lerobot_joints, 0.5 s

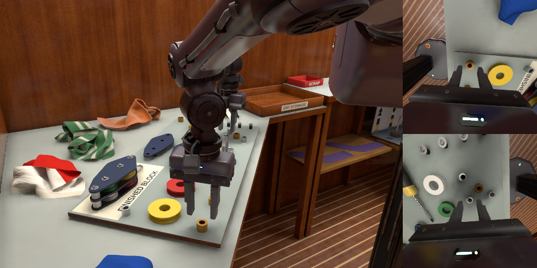R joints 106 44 -127 114 -62 0 77, 415 -196 62, 0 0 -100, -99 16 0, 32. L joints 105 64 -126 124 -67 -7 57, 362 265 62, 0 -1 -100, 100 1 0, 36. Torso joints 730. Base. Camera 223 736 416, 27 -89 -37, -96 -29 0
{"right_j1.pos": 105.8, "right_j2.pos": 43.5, "right_j3.pos": -126.6, "right_j4.pos": 114.2, "right_j5.pos": -62.2, "right_j6.pos": 0.1, "right_j7.pos": 76.6, "right_grip.pos": 29, "left_j1.pos": 105.0, "left_j2.pos": 63.8, "left_j3.pos": -126.1, "left_j4.pos": 123.9, "left_j5.pos": -67.1, "left_j6.pos": -6.6, "left_j7.pos": 57.1, "left_grip.pos": 33, "t1.pos": 729.5, "forward.pos": 0.0, "left.pos": 0.0, "turn_left.pos": 0.0}

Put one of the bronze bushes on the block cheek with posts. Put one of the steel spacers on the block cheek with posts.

{"right_j1.pos": 99.3, "right_j2.pos": 43.5, "right_j3.pos": -124.9, "right_j4.pos": 111.2, "right_j5.pos": -61.1, "right_j6.pos": -3.8, "right_j7.pos": 74.2, "right_grip.pos": 29, "left_j1.pos": 97.2, "left_j2.pos": 63.3, "left_j3.pos": -123.5, "left_j4.pos": 120.6, "left_j5.pos": -64.4, "left_j6.pos": -10.4, "left_j7.pos": 54.5, "left_grip.pos": 33, "t1.pos": 730.2, "forward.pos": 0.0, "left.pos": 0.0, "turn_left.pos": 0.0}
